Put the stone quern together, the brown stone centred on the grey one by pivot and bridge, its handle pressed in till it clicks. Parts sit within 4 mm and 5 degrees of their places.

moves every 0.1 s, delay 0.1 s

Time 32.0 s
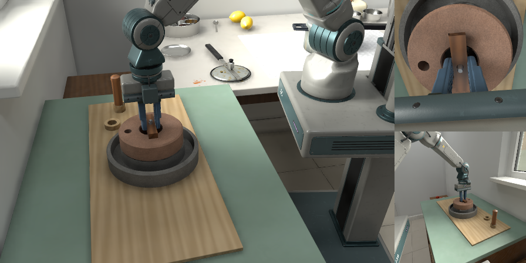C535 R473630438500600500597500524019e540525473

hold
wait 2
R500500501
hold
hold
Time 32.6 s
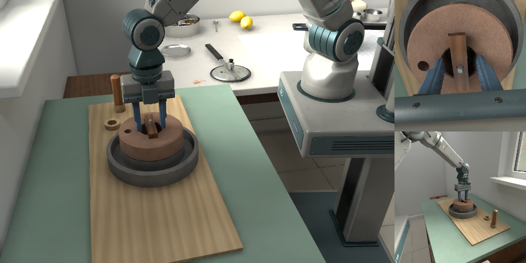C535 R473631438500600500597500524044e540526473

hold
R497487505
R493475513500501500500
R486477529
R479489542500501500500
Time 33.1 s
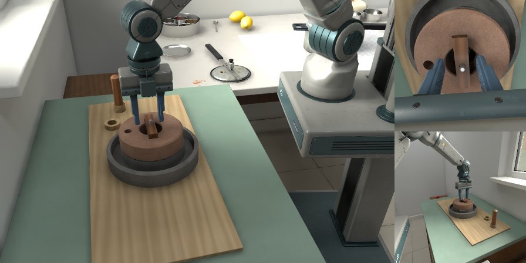C535 R471625440500600500597500524044e541524475

R475495548500501500500
R475497549500501500500
R475497550501502499500
R474498550
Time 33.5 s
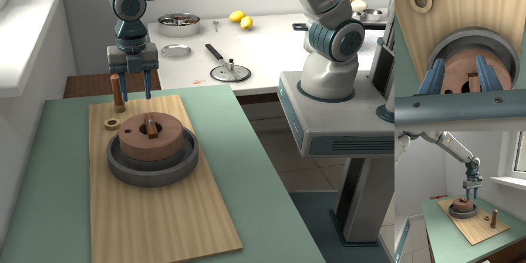C535 R461622459500600500597500522044e537524483

R474498550500501500500
R475498550e484509523
R476498548500501500500e484510522
R478498543e485511519
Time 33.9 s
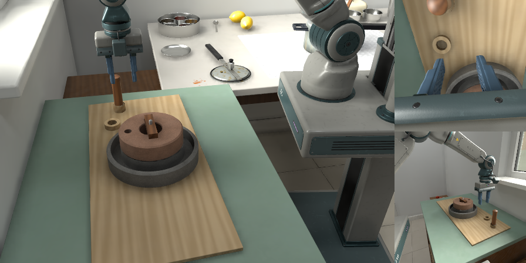C535 R450621481500600500598500521044e530527491

R483498532501501500500
R489499521
R495499510
hold
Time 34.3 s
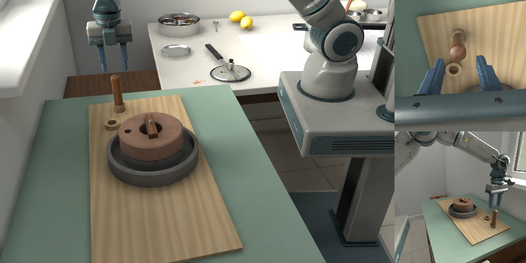C535 R442620495501600501598499519044e525532497

hold
hold
R500511499
R499522499499501501500
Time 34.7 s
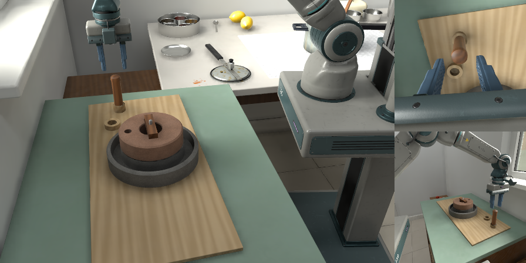C535 R442620496500600501598500519044e525532498

R499529499
R500528500
R500525500
R500522500
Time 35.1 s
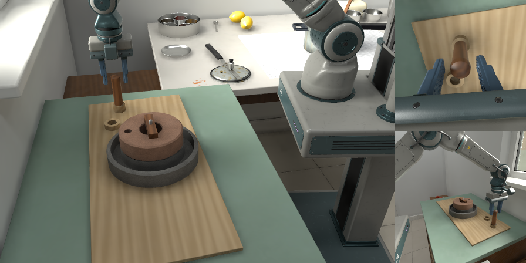C535 R442632496500600500598500519044e522535497

R500512500
hold
R500500500
hold
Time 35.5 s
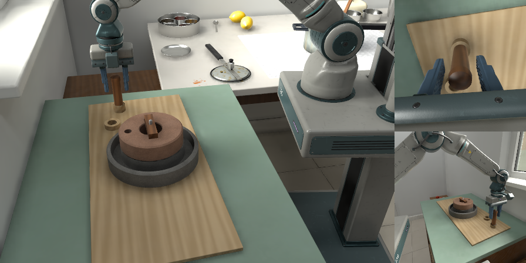C535 R442636496500600500598500519044e520537497

hold
hold
R500499500500500500460
R500500500500500500460
R500500500500500500460
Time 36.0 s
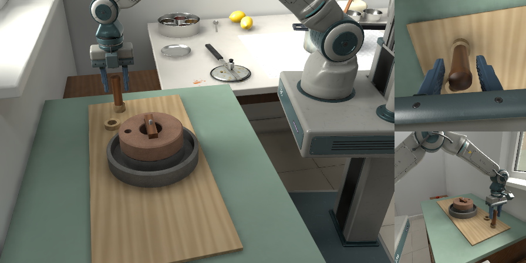C535 R442637496500600500598500519043e520537497

R500500500500500500490
R500495500500500500490
R500486500500500500490
R501475500
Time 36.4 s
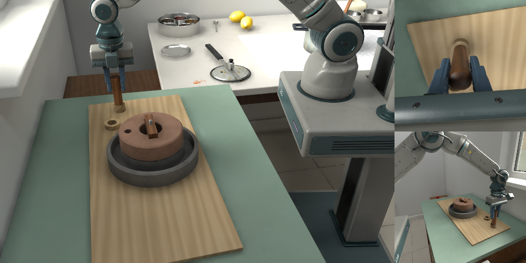C535 R442636496500600500598500519027e520537497

R501466499
R502461493
R505461482
R509467470
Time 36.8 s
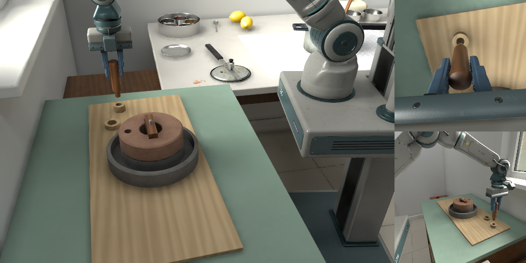C535 R442623495499600500598501519027e525532497

R512479459
R513489453
R514493451500499499500
R514494452
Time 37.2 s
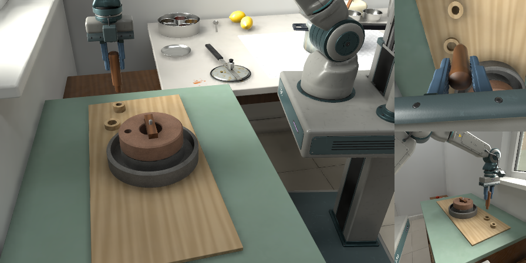C535 R447613478500600500598500519027e531528490

R514494452
R513494452
R513494451
R514495452
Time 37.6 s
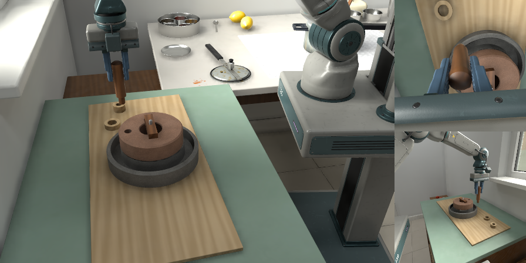C535 R453610458500600500598500519027e534526482

R514495453
R511499460
R507508473
R504511486
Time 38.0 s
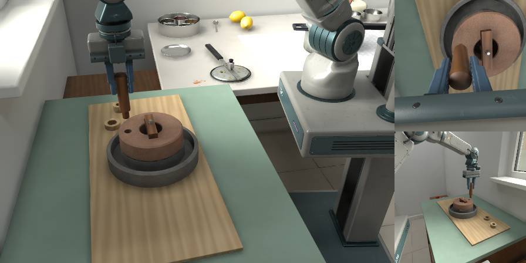C535 R459608438500600500598500519027e536528474

hold
hold
hold
hold
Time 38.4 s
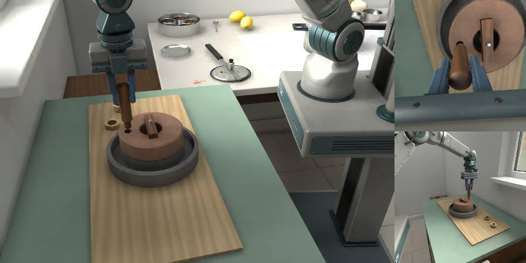C535 R460611434500600500598500519027e536529472

R499502500
R499505500
R499506500
R500506501
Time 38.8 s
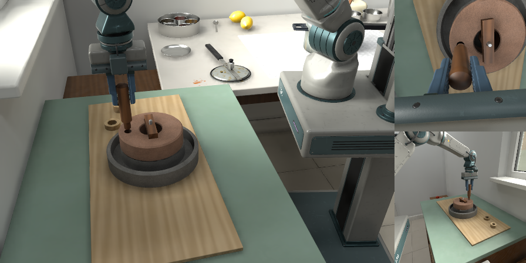C535 R460612434500600500598500519027e536529472

R500507501
R500509500
R500510500
R500511500
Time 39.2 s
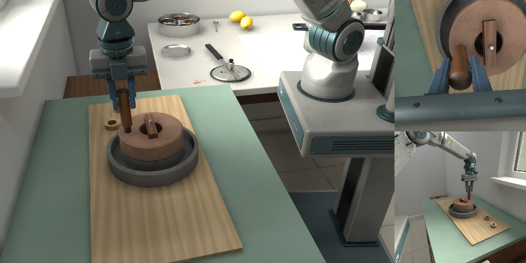C535 R459616435500600500598500519027e535530472

R500510500
R500509500
R500506500
R499507501
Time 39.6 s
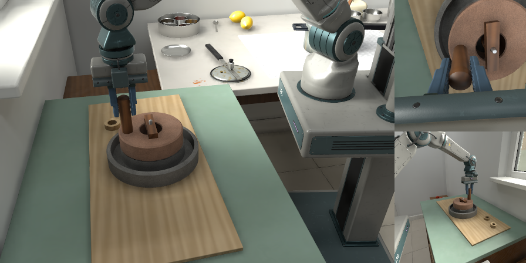C535 R460619434500600500598500519027e534531471

hold
hold
R499505500500500500509
R499503500
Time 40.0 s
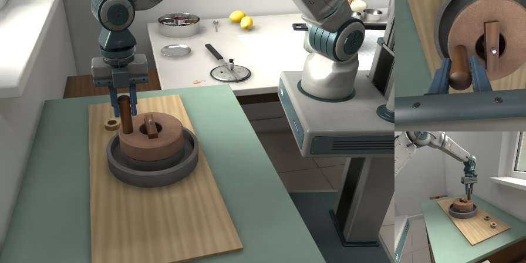C535 R460619434500600500598500519027e534531471

R499500500500500500509
R499497500
R499493501
R499490501
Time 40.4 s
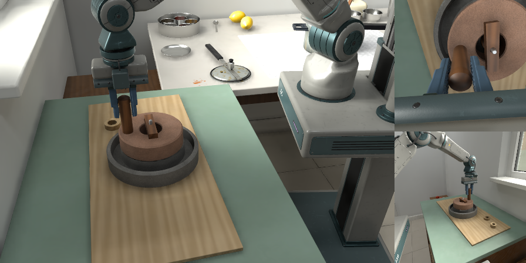C535 R460620434500600500598500519028e534531471

R499491500
hold
hold
hold
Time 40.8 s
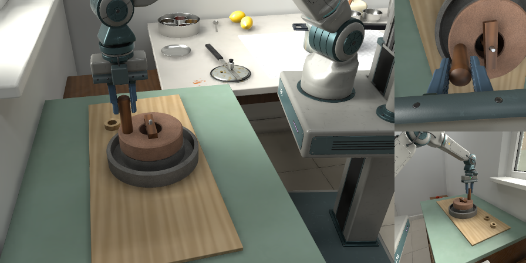C535 R460618434500600500598500519028e535530471

R500486500500500500540
R500472500500500500540
R501457501500500500538e506492508
R503454502
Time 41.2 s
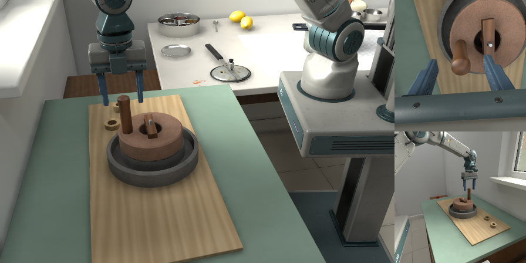C535 R460609434500600500598500519069e536529472

R513458507
R526467513
R536485518
R539502520
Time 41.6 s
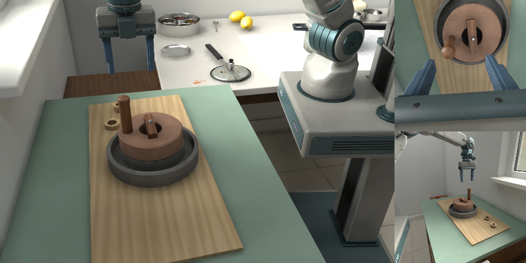C535 R467593438500600500598500519070e543522477

R533509516
R523507512
R511504506
R503502502
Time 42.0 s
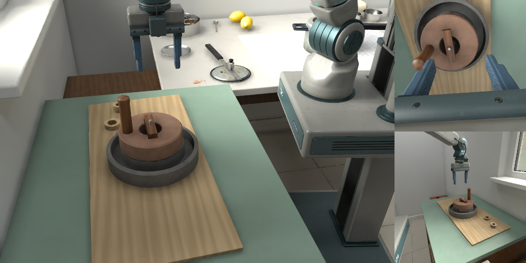C535 R479596445500600500598500519070e555514483

hold
hold
hold
hold
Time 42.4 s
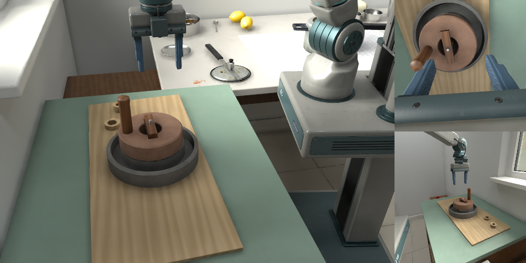C535 R479596445500600500598500519070e555513483

hold
hold
hold
hold
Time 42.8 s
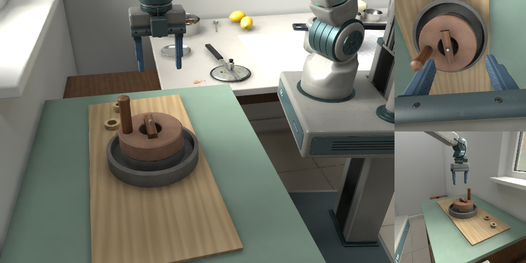C535 R479596445500600500598500519070e555513483

hold
hold
hold
hold
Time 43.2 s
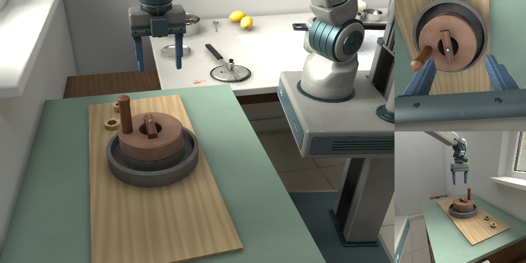C535 R479596445500600500598500519070e555513483

done
